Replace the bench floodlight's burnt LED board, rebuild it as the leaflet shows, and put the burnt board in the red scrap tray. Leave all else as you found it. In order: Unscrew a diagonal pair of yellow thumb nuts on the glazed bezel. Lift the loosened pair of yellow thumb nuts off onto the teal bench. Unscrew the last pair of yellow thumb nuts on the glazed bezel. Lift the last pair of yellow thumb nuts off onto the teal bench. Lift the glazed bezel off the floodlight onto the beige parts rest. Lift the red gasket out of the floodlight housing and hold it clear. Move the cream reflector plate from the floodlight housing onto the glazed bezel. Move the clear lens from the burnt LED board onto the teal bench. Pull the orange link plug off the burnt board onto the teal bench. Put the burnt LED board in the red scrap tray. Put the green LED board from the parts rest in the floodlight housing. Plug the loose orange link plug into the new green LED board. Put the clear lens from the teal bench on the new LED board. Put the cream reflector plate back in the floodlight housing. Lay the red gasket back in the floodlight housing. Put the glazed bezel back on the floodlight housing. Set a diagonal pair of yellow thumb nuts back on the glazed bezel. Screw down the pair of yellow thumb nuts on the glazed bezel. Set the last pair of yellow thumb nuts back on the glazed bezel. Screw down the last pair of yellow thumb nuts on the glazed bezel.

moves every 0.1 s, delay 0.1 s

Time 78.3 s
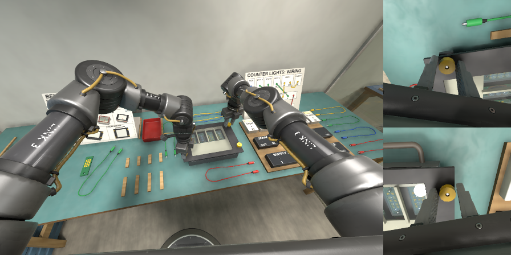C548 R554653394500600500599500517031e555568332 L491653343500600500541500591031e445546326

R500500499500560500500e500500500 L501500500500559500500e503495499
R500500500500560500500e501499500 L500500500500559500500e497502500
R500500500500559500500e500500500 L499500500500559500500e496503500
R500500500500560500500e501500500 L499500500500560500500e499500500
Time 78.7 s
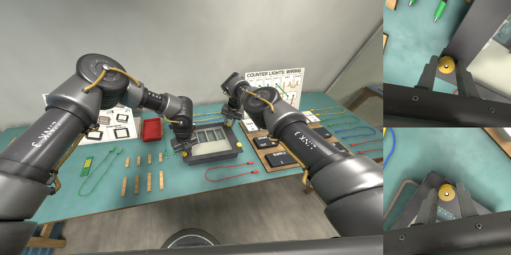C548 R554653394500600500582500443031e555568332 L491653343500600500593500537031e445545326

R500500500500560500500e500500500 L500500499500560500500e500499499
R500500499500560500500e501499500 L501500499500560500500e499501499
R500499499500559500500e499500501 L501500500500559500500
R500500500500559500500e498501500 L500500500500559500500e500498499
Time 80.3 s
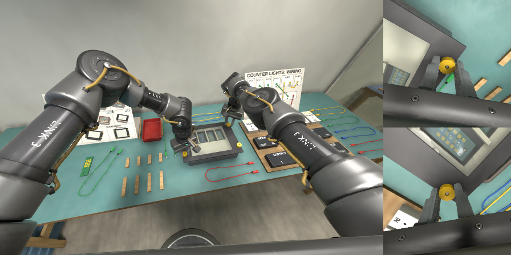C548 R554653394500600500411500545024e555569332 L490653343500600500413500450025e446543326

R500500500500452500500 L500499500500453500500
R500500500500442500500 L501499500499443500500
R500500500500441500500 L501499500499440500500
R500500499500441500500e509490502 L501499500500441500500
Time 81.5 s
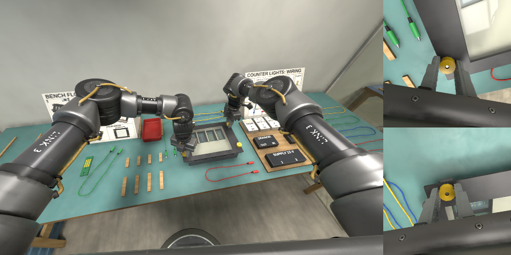C548 R554652394500600500543500410024e562561334 L491653343500600500599500486025e438559327

R500500500500440500500e500500500 L500499500500440500500e501499499
R500500500500440500500e501499499 L500499500500441500500e502499499
R500500500500440500500e501499500 L500499500500440500500e502496499
R500500500500441500500e501500500 L500499500500441500500e503496499
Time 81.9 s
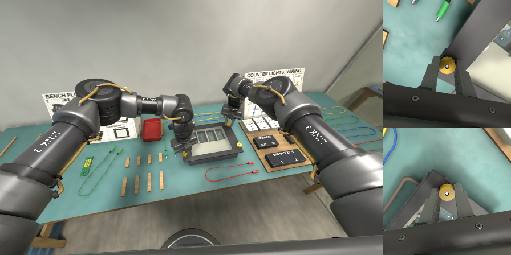C548 R554652394500600499598500478024e562561334 L491653343500600500572500569025e438558327

R500500500500441500500e500501500 L500499500500440500500e502498499
R500500500500441500500e500501500 L500499500500441500500e502498499
R500500500500440500500e501500500 L500499500500441500500e501501499
R500500500500440501500e501501500 L500499500500440500500e500499500
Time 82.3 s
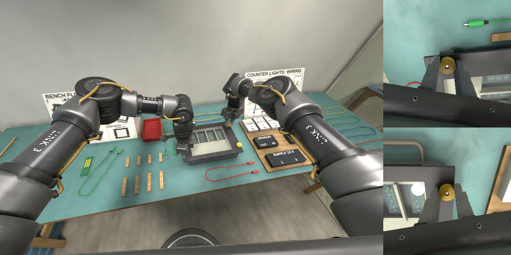C548 R554652394501600500585500552024e562561334 L491653343500600500503500600025e438558327

R500500500500440501500e501501500 L500499500500440500500e499500501
R500500500500440500500e501500500 L500499500500440500500e501500499
R500500500500444500514 L500499500500444500514
R500500500500465500507 L500499500500465500506
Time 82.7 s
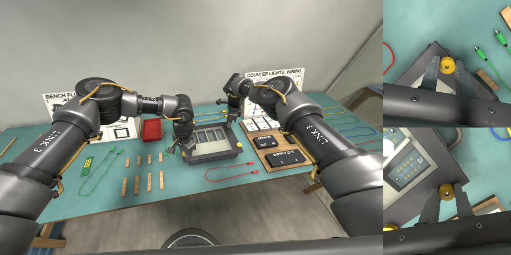C548 R554652394500600500501500600024e563560334 L491652343500600500417500556025e438559327

R500500500500488500500
L500499500500498500500
R500500499500504500500 L500500499500504500500
R500500499500525500500e495510499 L500500499500525500500e502491501
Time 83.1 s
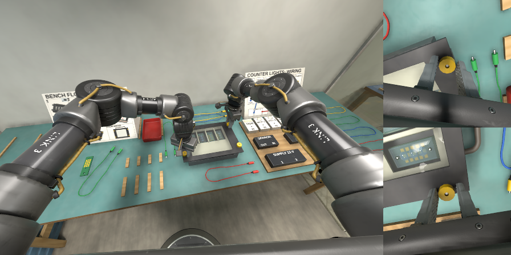C548 R554652394500600500481500598031e563559334 L491652343500600500407500538031e438560327

R500500500500547500500 L500500500500547500500
R500500500500557500500 L500500500500557500500
R500500500500559500500 L500500499500559500500e506484501
R499500499500559500500 L499499500500560500500
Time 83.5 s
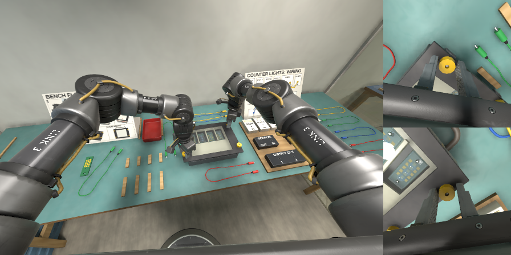C548 R554652394500600500548500588031e558566333 L491653343500600500453500588031e440554327

R499500499500560500500e490508497 L499499500500560500500
R500500500500560500500e497502499 L500500499500559500500
R501499500500559500500e501499500 L501500500500559500500
R500500500500560500500e499500501 L501500500500560500500
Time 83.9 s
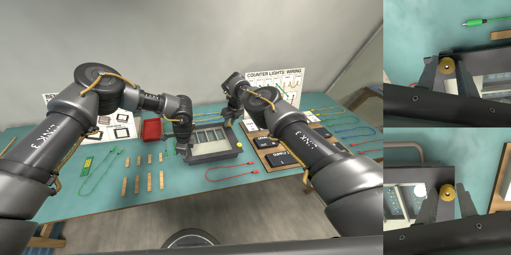C548 R554652394500600500596500528031e555568332 L491653343500600500529500596031e442549327

R500500500500559500500e500500500 L500499500500559500500e505490498
R500500500500559500500e500500500 L500499500500560500500e501496499
R500499500500559500500e500499501 L499500500500560500500e500498499
R499499500500560500500e499500500 L500500500500560500500e500499500
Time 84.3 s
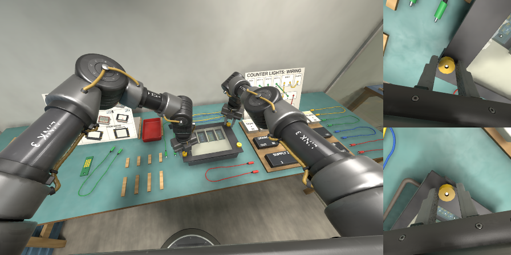C548 R554652394500600500575500434031e555568332 L491652343500600500597500526031e445544326

R500500500500560500500e501499500 L500500500500559500500e500499499
R500500499500559500500e500500500 L500500500500559500500e499499500
R501500500500560500500e501499500 L500500499500560499500e498500499
R500500500499559500500e500500499 L500500499500559499500e498500501
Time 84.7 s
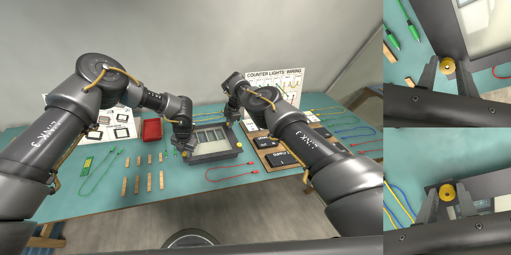C548 R554652394500600500506500400031e555568332 L491652343500600500587500450031e445544326

R500499500500559500500e500499500 L499500500500559500500e500499500
R499500499500560500500e500500500 L500500500500560500500e500501500
R500500499500561500500e501500500 L500499500500560500500e499501500
R500500500500560500500e499501500 L500499500500559500500e500500501
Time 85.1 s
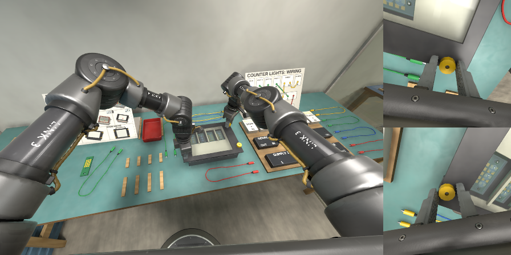C548 R554653394500600500419500441031e555568332 L491653343500600500504500400031e445544326

R500499500500559500500e501499500 L500500500500560500500e501499500
R500500500500559501500e501500500 L500500500500560500500
R500500500500555500488e498502499 L500500500500555500488
R500500499500535500500 L500499500500534500500
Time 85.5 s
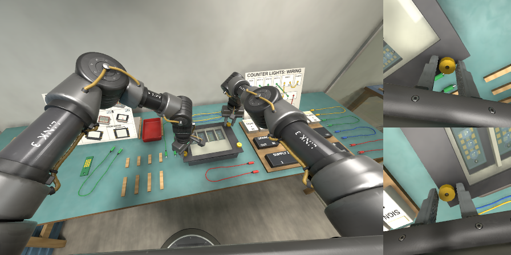C548 R554653394500600500403500526031e555569332 L491652343500600500425500434031e448542325

L500500499500513500500
hold
hold
hold
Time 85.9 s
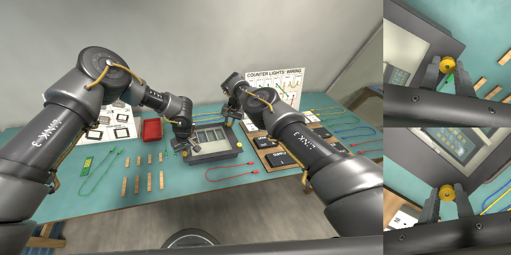C548 R554652394500600500411500545025e554569332 L491652343500600500413500451024e448541325

R500499500500500500493
R500499500500500500504
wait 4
R500499501500475500500 L500500499500475500500
R500499501500450500500 L501500499500450500500
R500499501501441500500 L500500500500441499500
